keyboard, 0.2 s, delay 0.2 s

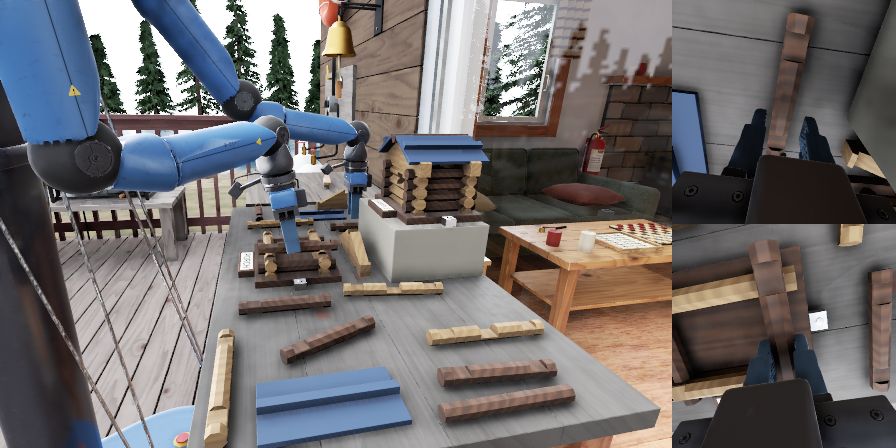R -85 283 726, 17 98 3, 20 0 -98, 22. L 59 308 1056, 0 100 -1, 15 -1 -99, 36. Base. Camera 362, 1 31 95, 100 -2 0

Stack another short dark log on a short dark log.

R> f2 x22 L> f3 w1
